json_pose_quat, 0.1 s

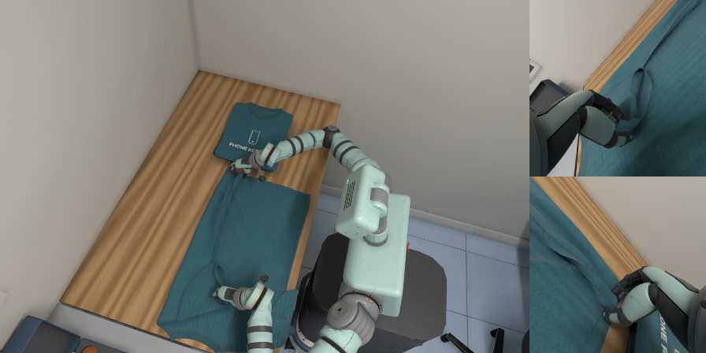R 601 -253 826, 10 0 -100, 100 0 10, 26, tips 12 20 105, 18 58 105, 3 58 105. L 485 229 828, 9 -1 -100, -100 0 -9, 25, tips 12 -21 105, 18 -58 105, 4 -58 105. Base. Camera 326 529 2061, 12 -54 -83, -96 -29 5
{"right": {"position": [0.601, -0.253, 0.826], "rotation": [0.034, 0.706, 0.707, 0.034], "gripper": 0.026, "thumb": [0.012, 0.020, 0.105], "index": [0.018, 0.058, 0.105], "middle": [0.003, 0.058, 0.105]}, "left": {"position": [0.485, 0.229, 0.828], "rotation": [0.029, -0.708, 0.705, -0.033], "gripper": 0.025, "thumb": [0.012, -0.021, 0.105], "index": [0.018, -0.058, 0.105], "middle": [0.004, -0.058, 0.105]}, "base": [0.000, 0.000, 0.000]}

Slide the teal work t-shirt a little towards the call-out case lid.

{"right": {"position": [0.591, -0.253, 0.826], "rotation": [0.019, 0.706, 0.707, 0.019], "middle": [0.004, 0.059, 0.105]}, "left": {"position": [0.476, 0.226, 0.830], "rotation": [-0.002, -0.708, 0.706, 0.000], "thumb": [0.013, -0.020, 0.105], "middle": [0.003, -0.058, 0.105]}}
